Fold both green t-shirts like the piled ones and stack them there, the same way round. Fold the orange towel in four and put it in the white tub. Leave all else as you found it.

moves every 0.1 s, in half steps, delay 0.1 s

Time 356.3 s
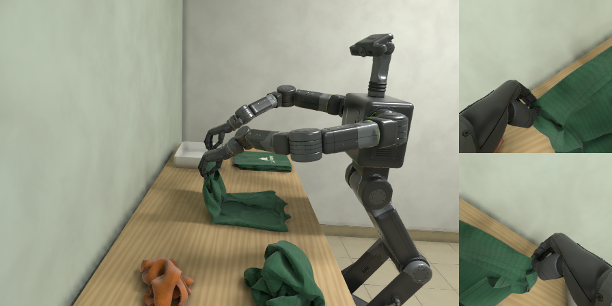C516 R484611636479598494402480505000t514549620i518558625m503556624r487552621l472554609e577552691 L483619576480598508598521495000t516452620i517439625m504443624r488447622l472445609e563565504

B513498500
L508494496
hold
hold
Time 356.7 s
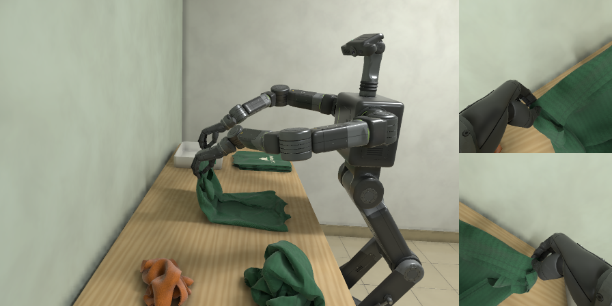C516 R479611637479598494402479505000t514549620i518558625m503556624r487552621l472554609e570552693 L478619577479598508598521495000t516452620i517439625m504443624r488447622l472445609e556565505

hold
hold
hold
hold
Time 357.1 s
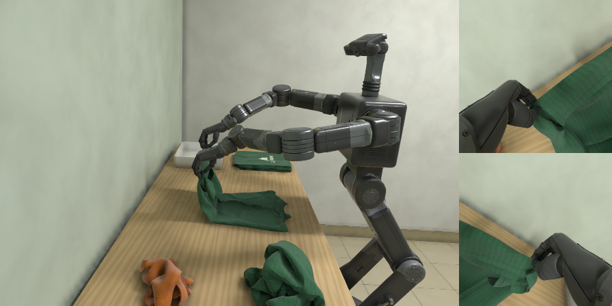C516 R479611637479598494402479505000t514549620i518558625m503556624r487552621l472554609e570552692 L478619576480598508598521496000t516452620i517439625m504443624r488447622l472445609e556565505

hold
hold
hold
hold
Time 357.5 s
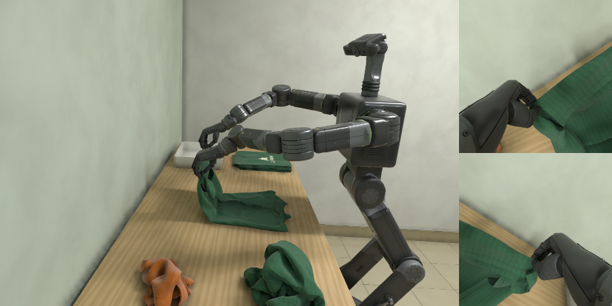C516 R480611637479598494402479505000t514549620i518558625m503556624r487552621l472554609e570552692 L479619576479598508598521495000t516452620i517439625m504443624r488447622l472445609e556565505

R499502497 L498502499
R487514493500500506500 L491512495500500506500
R474524489500500513500 L483524488500500513500
R465532484501500515500 L476532483501500515500
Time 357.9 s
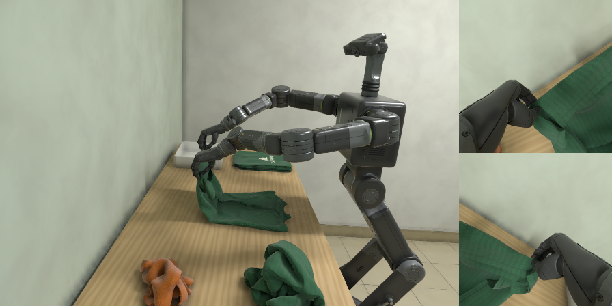C516 R477613636476597494403477505000t514549620i518558625m503556624r487552621l472554609e570553691 L477621576477597508597524495000t516452620i517439625m504443624r488447622l472445609e556566505

R464532483500500517500 L474534483501500515500
R464534483500500517500 L474532483501500515500
R465534486500500517500 L476532485500500517500
R467532486501498515500i502479491m502491496 L476530485502500518500
